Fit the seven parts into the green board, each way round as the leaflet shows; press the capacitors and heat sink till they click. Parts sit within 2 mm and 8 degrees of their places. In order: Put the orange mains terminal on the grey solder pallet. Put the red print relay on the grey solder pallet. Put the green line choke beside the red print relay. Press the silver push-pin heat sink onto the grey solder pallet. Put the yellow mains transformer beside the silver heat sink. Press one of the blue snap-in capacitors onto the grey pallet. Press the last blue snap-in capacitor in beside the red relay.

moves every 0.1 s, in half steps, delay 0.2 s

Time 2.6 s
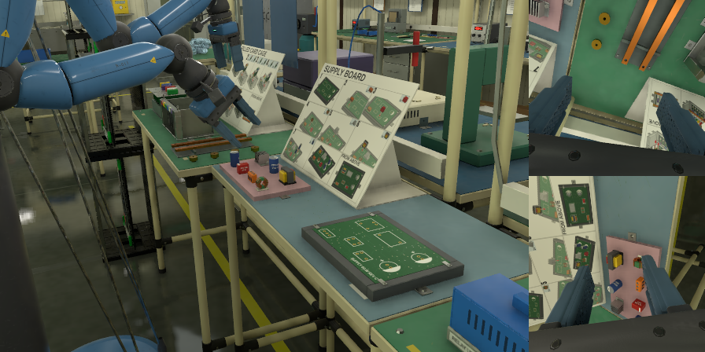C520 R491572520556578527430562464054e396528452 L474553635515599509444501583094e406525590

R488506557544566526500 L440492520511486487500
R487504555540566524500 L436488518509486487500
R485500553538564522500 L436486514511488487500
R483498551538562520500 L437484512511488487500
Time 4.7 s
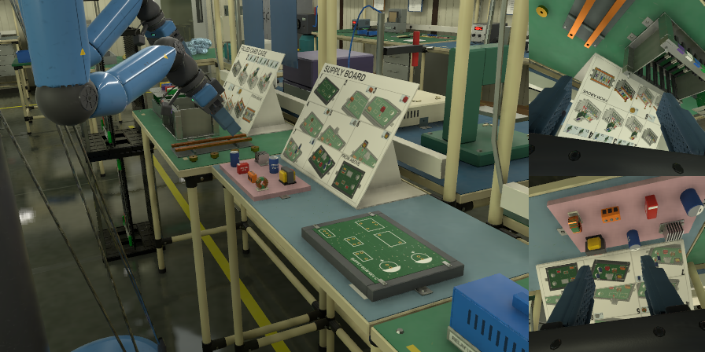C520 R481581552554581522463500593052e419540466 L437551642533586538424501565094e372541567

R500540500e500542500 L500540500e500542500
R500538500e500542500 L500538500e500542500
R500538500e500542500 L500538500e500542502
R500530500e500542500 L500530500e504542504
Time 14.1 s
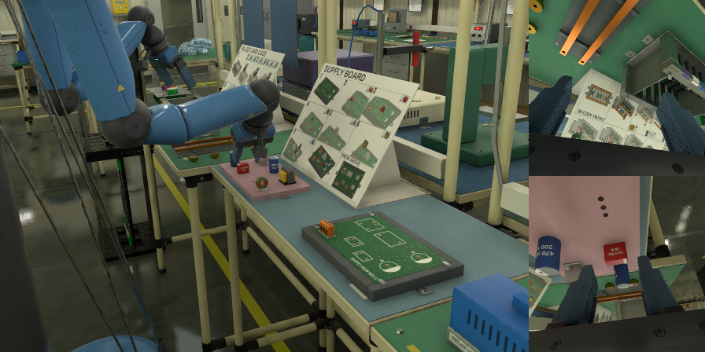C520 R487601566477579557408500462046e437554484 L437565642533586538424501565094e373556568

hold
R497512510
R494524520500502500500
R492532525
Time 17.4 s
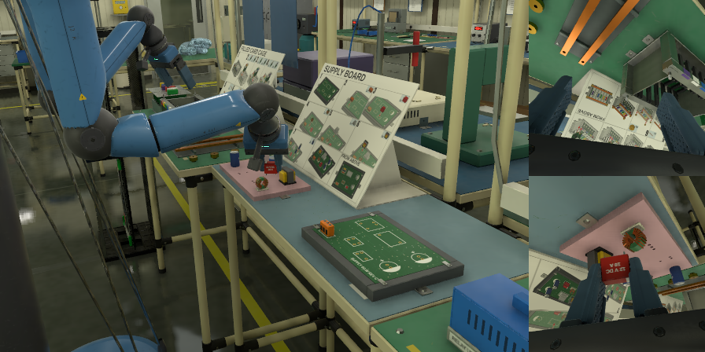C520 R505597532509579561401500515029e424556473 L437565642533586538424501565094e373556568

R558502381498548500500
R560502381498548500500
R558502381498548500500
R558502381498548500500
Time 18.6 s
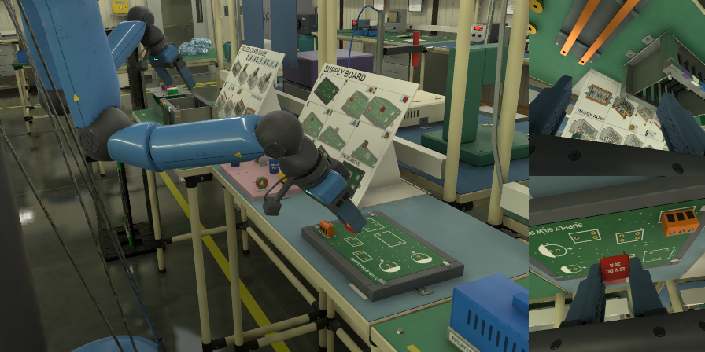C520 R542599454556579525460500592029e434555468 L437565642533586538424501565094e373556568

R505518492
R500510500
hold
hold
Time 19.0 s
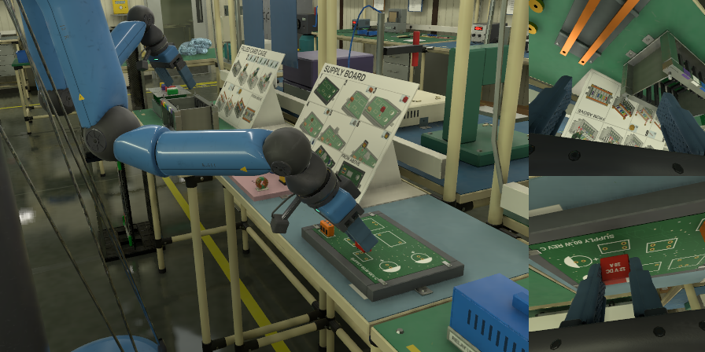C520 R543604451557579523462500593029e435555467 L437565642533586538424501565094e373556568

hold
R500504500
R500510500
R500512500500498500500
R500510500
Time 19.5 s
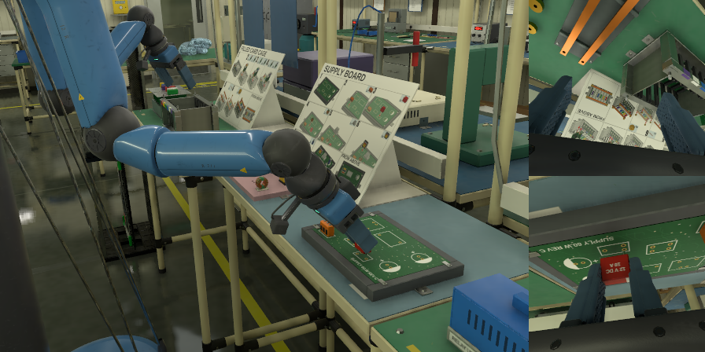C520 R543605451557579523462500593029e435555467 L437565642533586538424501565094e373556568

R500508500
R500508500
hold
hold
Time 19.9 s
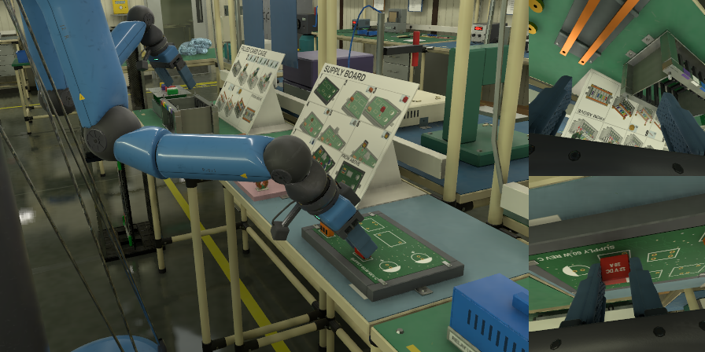C520 R543607451557579523461500592029e436555466 L437565642533586538424501565094e373556568

R500502500500500500510
hold
hold
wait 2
R500500500
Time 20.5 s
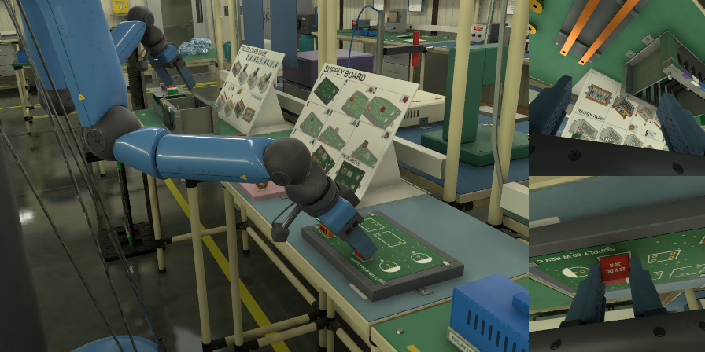C520 R543607451557579524461500592034e436555466 L437565642533586538424501565094e373556568

R500496500
R500482500
R498462504500500500491
R484438521
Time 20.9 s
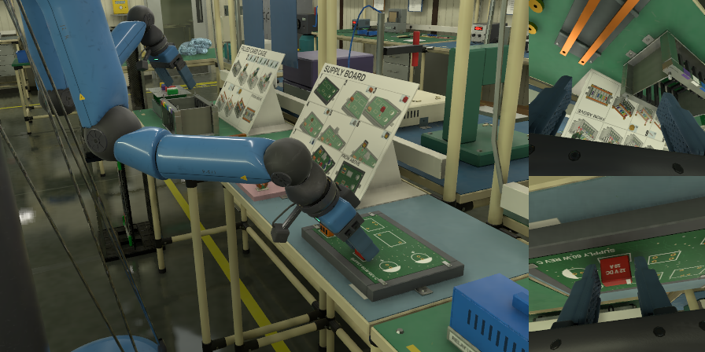C520 R543607451557579524461500592039e436555466 L437565642533586538424501565094e373556568

R470424545
R451442574
R436468596
R430486606
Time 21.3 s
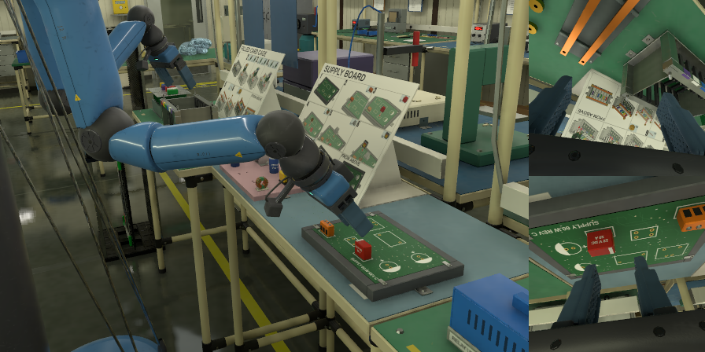C520 R539594458557579523462501592034e428556470 L437565642533586538424501565094e373556568

R428496606
R428500606
R429500606502498502500
R430502606
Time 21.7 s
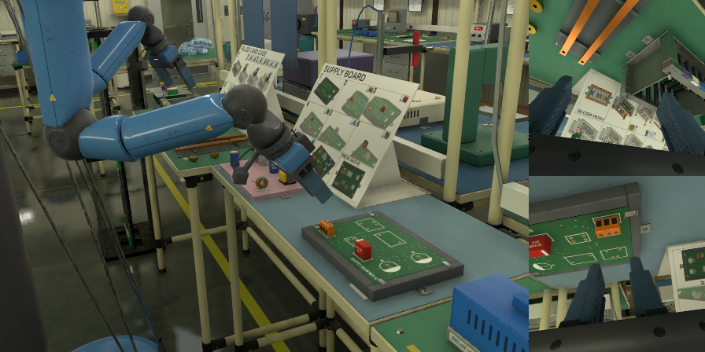C520 R525591478557579523462501592030e413556473 L437565642533586538424501565094e373556568

R430502606
R427500608
R429500608500498500500
R431506608
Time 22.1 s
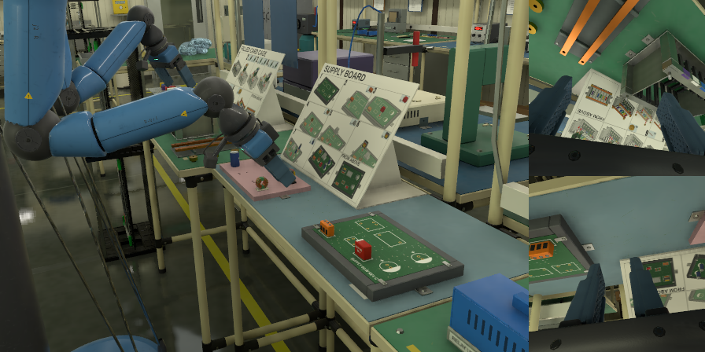C520 R507591503556579523461501592030e399553463 L437565642533586538424501565094e373556568

R435512608
R454526604
R473540594
R492540564
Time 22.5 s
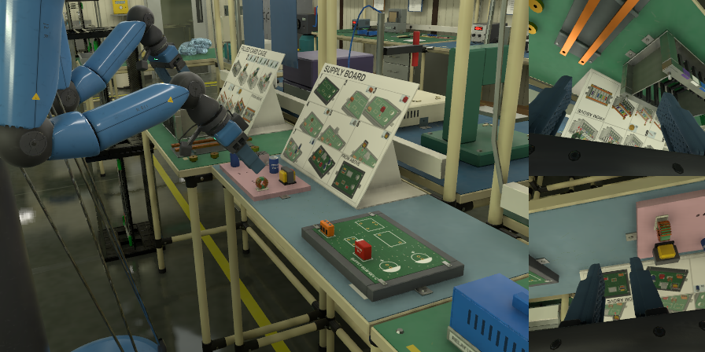C520 R493593526556579523461501592030e407553455 L437565642533586538424501565094e373556568

R507530531
R509516509
hold
R500500500500500502500
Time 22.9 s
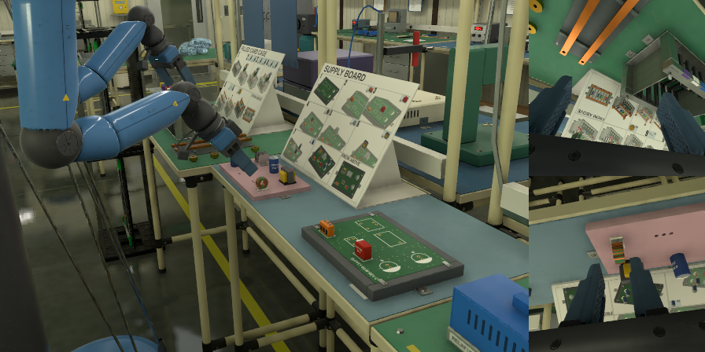C520 R492600538556579523461501592030e412555459 L437565642533586538424501565094e373556568

hold
hold
R508512505
R517524510500502500500
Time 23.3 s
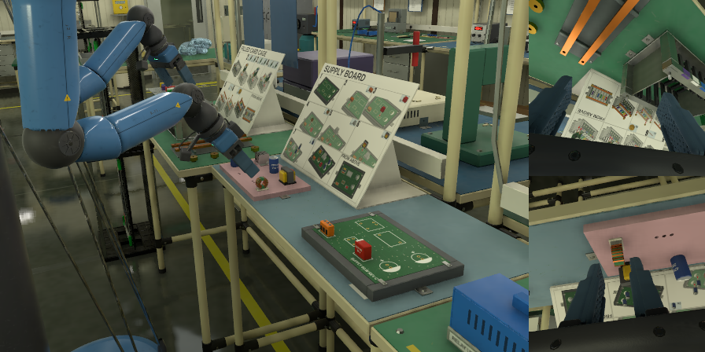C520 R492600538555580523461501592030e412555460 L437565642533586538424501565094e373556568

R523532510
R525536510
R519526508
R510516503
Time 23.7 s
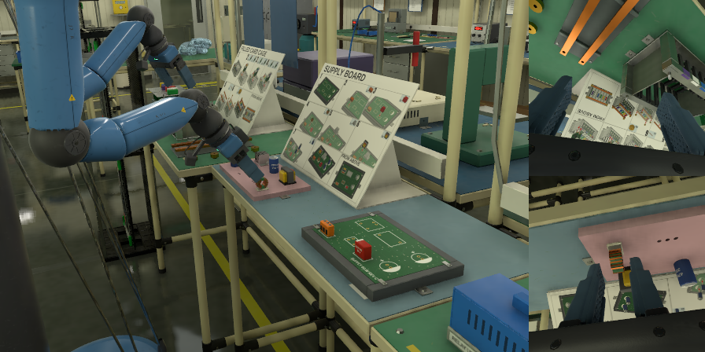C520 R496606540556580522462501592030e415556464 L437565642533586538424501565094e373556568

R504506502
hold
hold
R500500500500502500470
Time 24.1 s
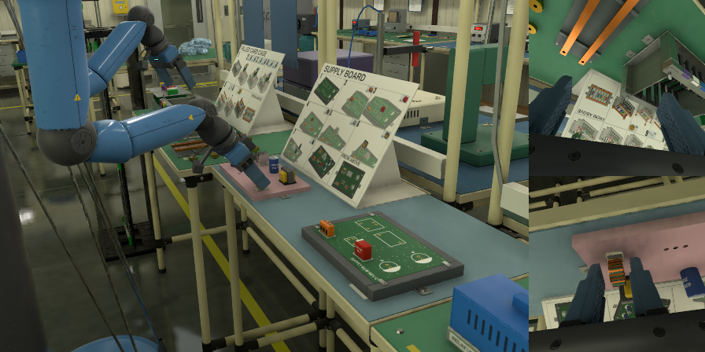C520 R498609541556580522462501592030e416556465 L437565642533586538424501565094e373556568

R500500500
hold
hold
hold
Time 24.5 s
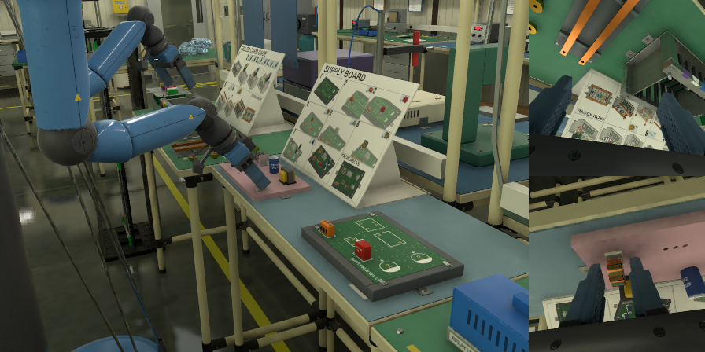C520 R498609541556580522463501593025e416556465 L437565642533586538424501565094e373556568

hold
hold
hold
R500492500
R500482498
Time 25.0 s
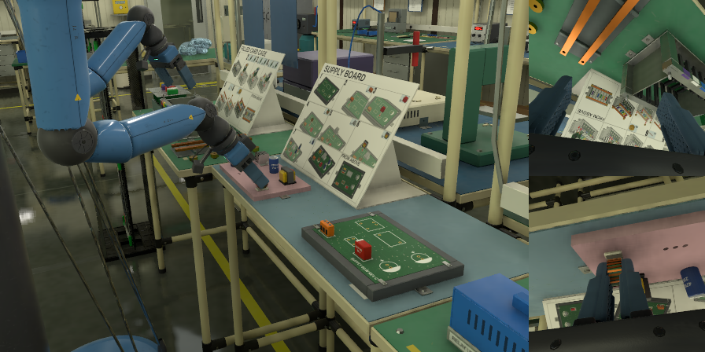C520 R498609541556580522463501593013e416556465 L437565642533586538424501565094e373556568

R505464488500504500500
R517450473502512500500
R536452441500532500500
R555464409500554500500
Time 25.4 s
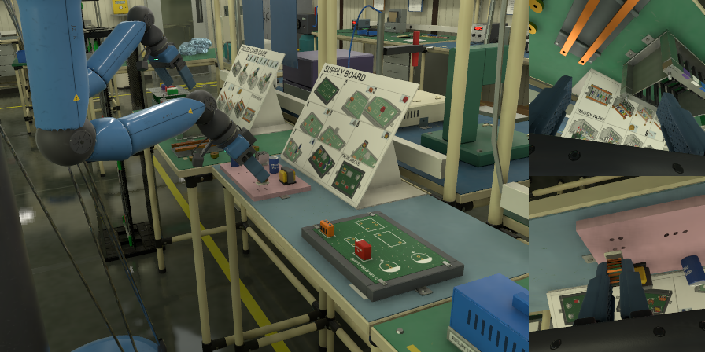C520 R499604539556580521465500594013e415556465 L437565642533586538424501565094e373556568

R563478394500566500500
R563490390498568500500
R561496391498568498500
R561498391498568498500
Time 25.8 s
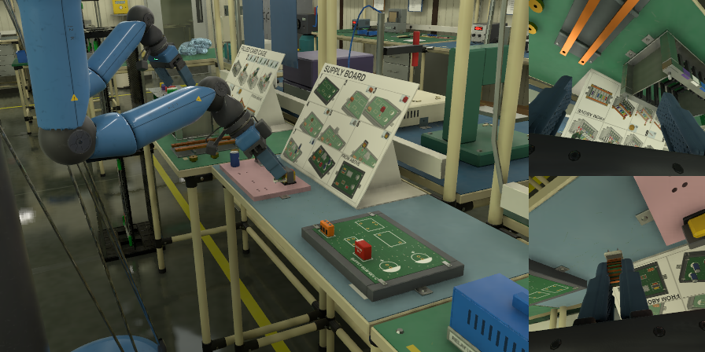C520 R512597516559580494510500599013e417556468 L437565642533586538424501565094e373556568

R559500389498568500500
R557500391498570500500
R557500393498570500500
R557500393500568500500
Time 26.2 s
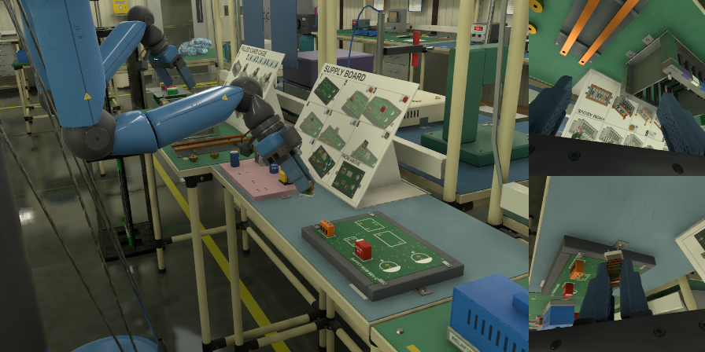C520 R525597493549580465558500582013e427556475 L437565642533586538424501565094e373556568

R554502395500564500500
R550506400498558500500
R540518423498538500500
R527530452500518500500
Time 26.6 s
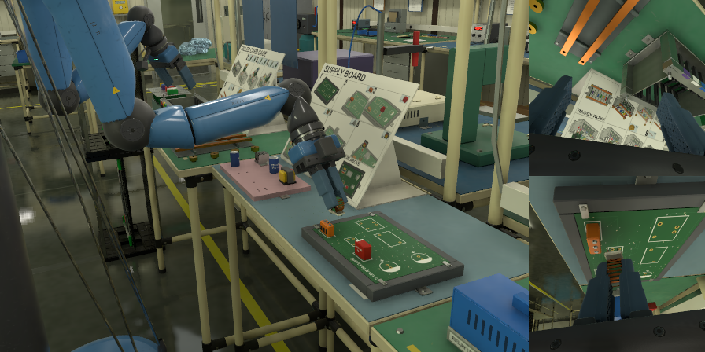C520 R537598470527580447589500546013e445553479 L437565642533586538424501565094e373556568

R514528477
R505518492
R498508500
hold
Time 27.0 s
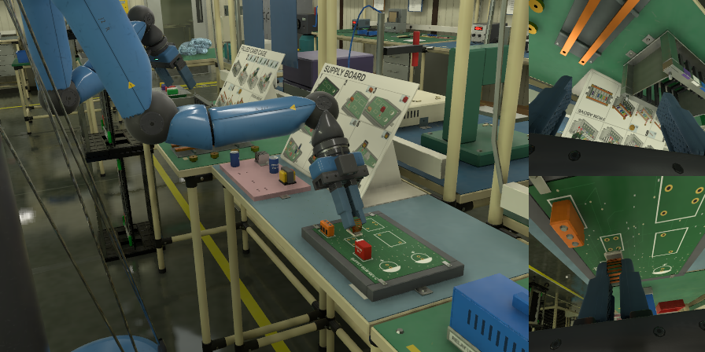C520 R541603463522580445592501538013e450551479 L437565642533586538424501565094e373556568

R500500500
hold
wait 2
R500504502500502500500
R500508502500504500500
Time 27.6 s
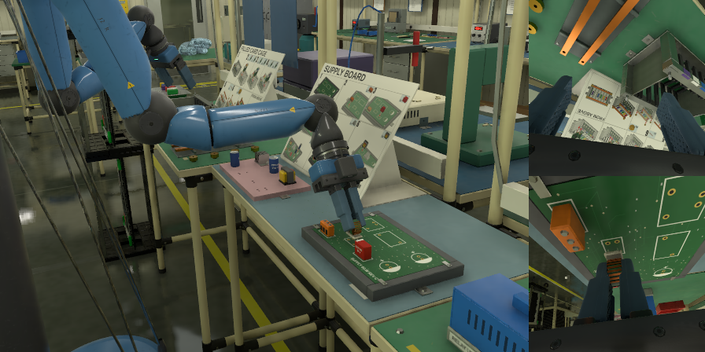C520 R541604463523580445592500538013e450551479 L437565642533586538424501565094e373556568

R500510500
R500510500
R500510500
R500508500
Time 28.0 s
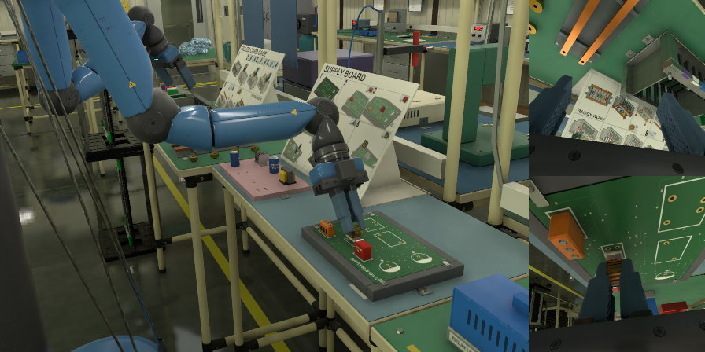C520 R541606464522580444593501537013e450551479 L437565642533586538424501565094e373556568

hold
hold
R500502500500500500510
hold
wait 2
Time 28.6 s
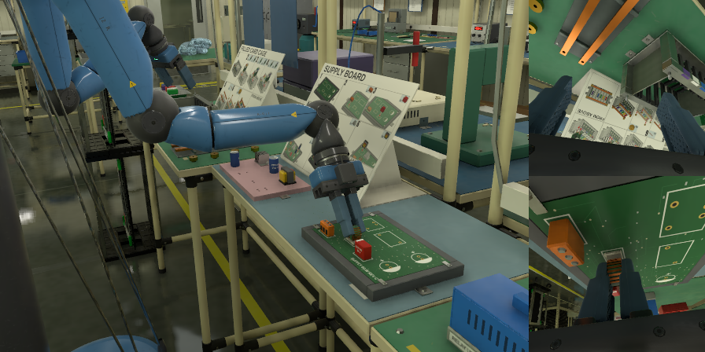C520 R541607464522580444593500537013e451551479 L437565642533586538424501565094e373556568

hold
hold
R498488502
R497472506
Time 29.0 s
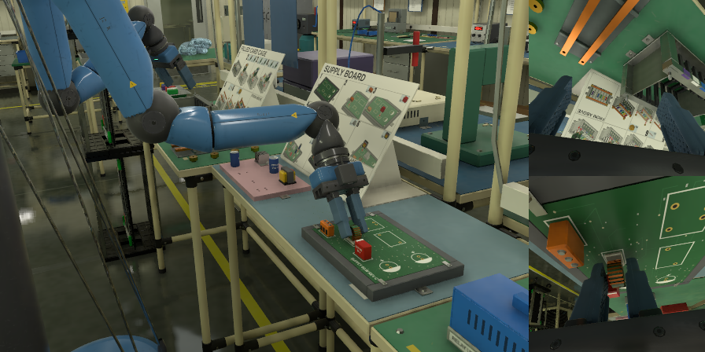C520 R541607464522580444593500537023e451551479 L437565642533586538424501565094e373556568

R487460529500496500525
R471452568500486500500
R458460598498474500500
R453478616498460500500
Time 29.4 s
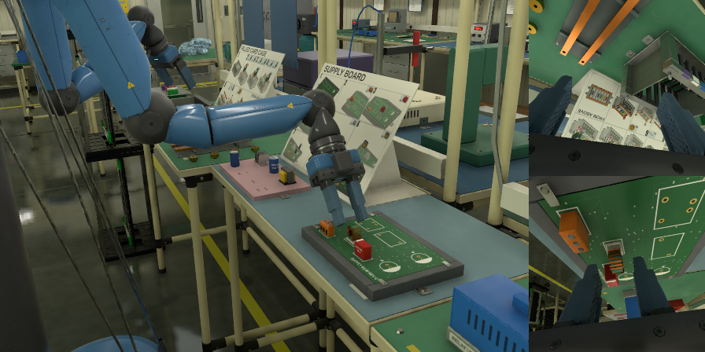C520 R539601468523580445592500539044e449551479 L437565642533586538424501565094e373556568

R450492622498452500500
R450498622498448498500
R450500624500446498500
R450502624500448500500
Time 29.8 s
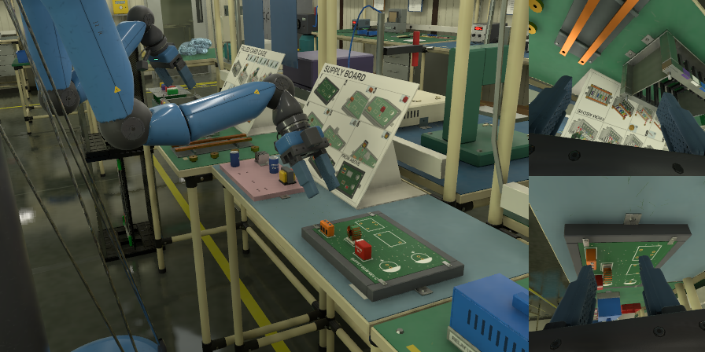C520 R528596494540579453576500565048e438554481 L437565642533586538424501565094e373556568

R450502626500448500500
R449502628500448500500
R448500628500446498500
R446500627500446498500
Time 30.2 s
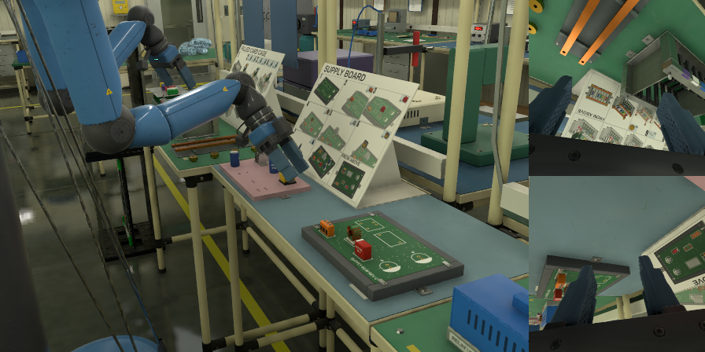C520 R516596524557578475540501592048e429556480 L437565642533586538424501565094e373556568

R445500629500446500500
R445500629500448500500
R445502629502448498500
R445502631502446498500
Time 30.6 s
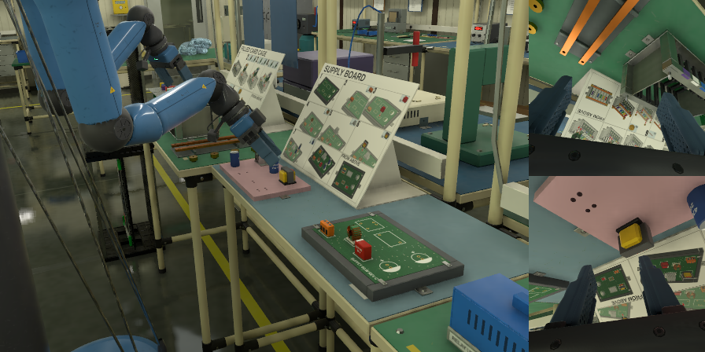C520 R505596549563578495506501600048e427555482 L437565642533586538424501565094e373556568

R448504628502452500500
R452508620500462500500
R467514597500474500500
R488518559502486500500
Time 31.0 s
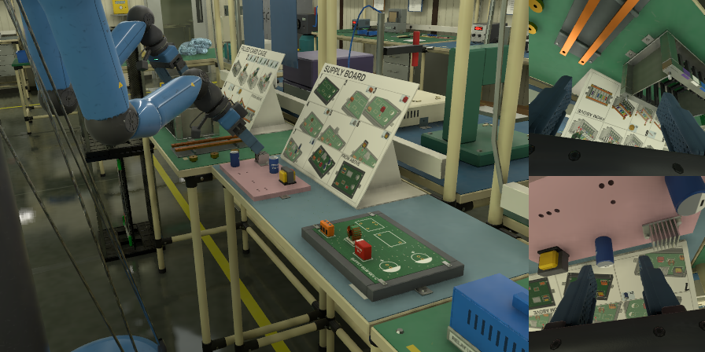C520 R492597579561577520468501595048e429554493 L437565642533586538424501565094e373556568

R501516528
R503508510
hold
R500498500
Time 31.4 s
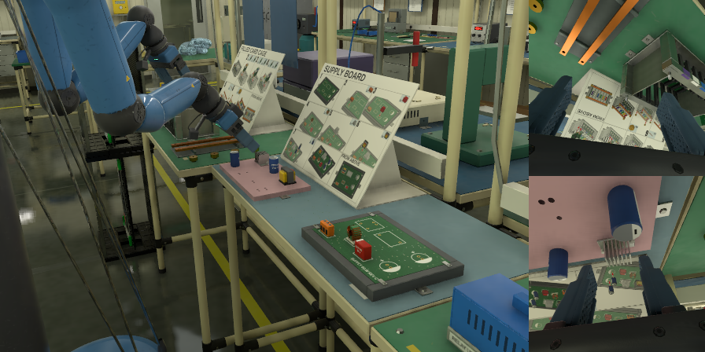C520 R491600588560577524462501593048e430552498 L437565642533586538424501565094e373556568

hold
hold
R510510505
R521522510
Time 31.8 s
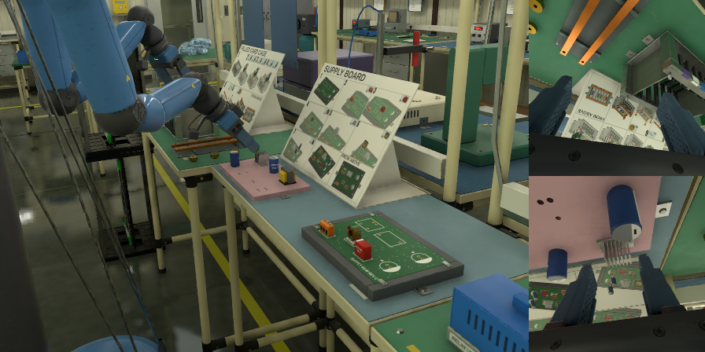C520 R491600588560577524462500593048e430552498 L437565642533586538424501565094e373556568

R527532513
R527534511
R521524508
R512514505
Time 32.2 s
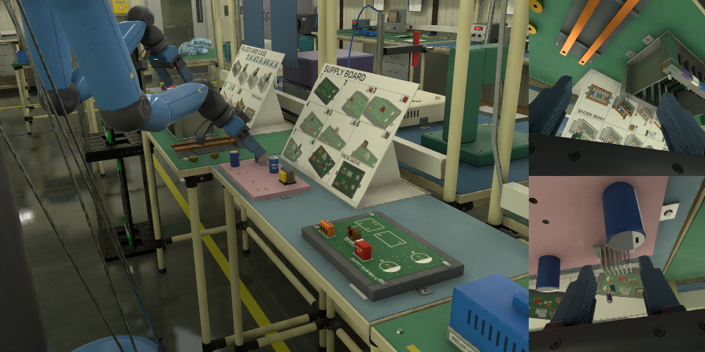C520 R495605590560577524462500593048e432551501 L437565642533586538424501565094e373556568

R504506502
hold
R500500498
R500500498500500500460
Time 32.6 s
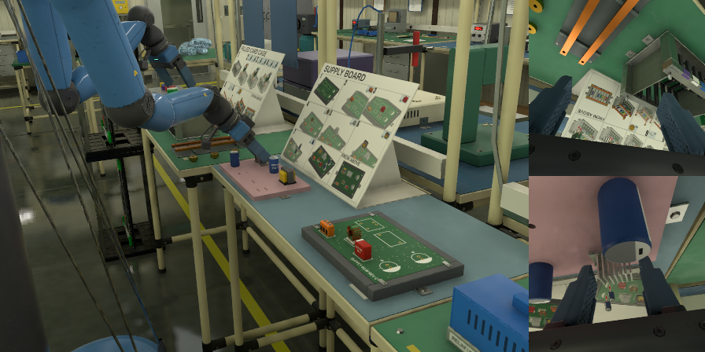C520 R498608591560577524462500593048e434550503 L437565642533586538424501565094e373556568

R500500500500500500460
R500500500500500500460
R500500500500500500460
R500500500500500500468
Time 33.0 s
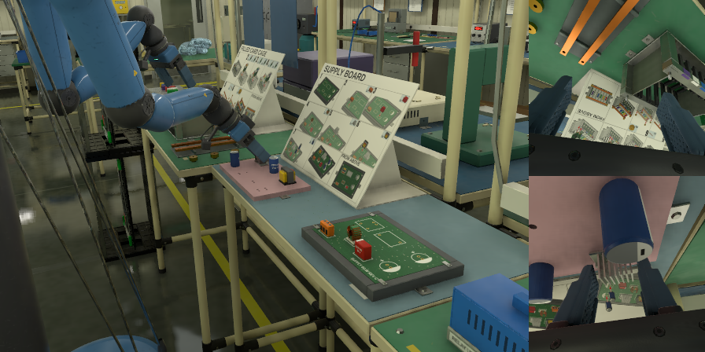C520 R498608591560577524462500593037e434550503 L437565642533586538424501565094e373556568

hold
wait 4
R500492500
R500482498
R503460494
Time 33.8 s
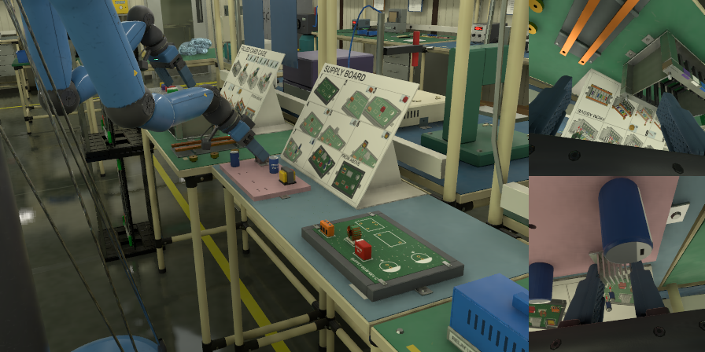C520 R498608591560577524462500593031e434550503 L437565642533586538424501565094e373556568

R508440485
R523432454
R538438421
R548456398
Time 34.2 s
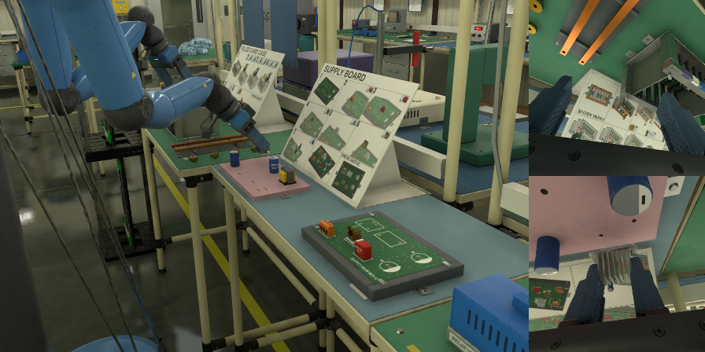C520 R499598588559577525462500592031e433551501 L437565642533586538424501565094e373556568

R553478389
R555492387
R555498389
R555500389
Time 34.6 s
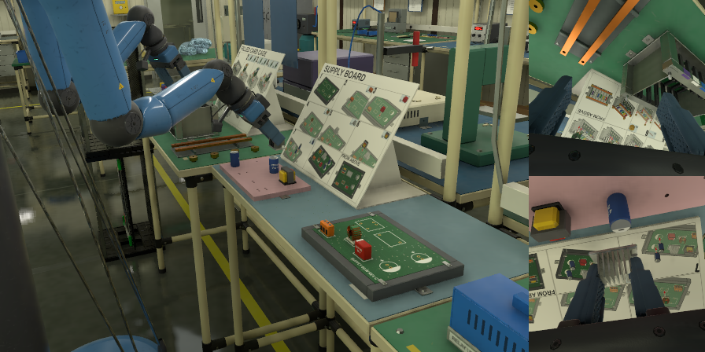C520 R510590566559577525462500592031e431554487 L437565642533586538424501565094e373556568

R555500387
R553498387
R553498389
R553500389
